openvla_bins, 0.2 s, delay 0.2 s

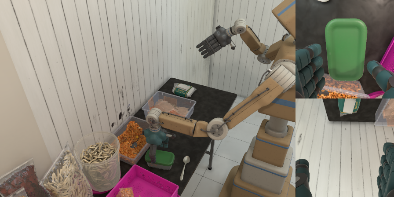R 425 -374 1920, -61 32 72, -52 52 -67, 156, tips 0 -96 181, 43 93 184, 14 93 184, -14 93 184, -43 93 184. L 50 305 1585, 6 79 61, -28 60 -75, 99, tips 0 64 180, 43 -60 184, 14 -60 184, -14 -60 184, -43 -60 184. Camera 2031, -6 -81 -58

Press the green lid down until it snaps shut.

128 128 128 128 128 128 255 128 128 128 128 128 128 128 128 128 128 128 128 128 128 128 133 130 127 126 128 129 104 128 123 128 128 134 128 128 134 128 128 134 128 128 134 128
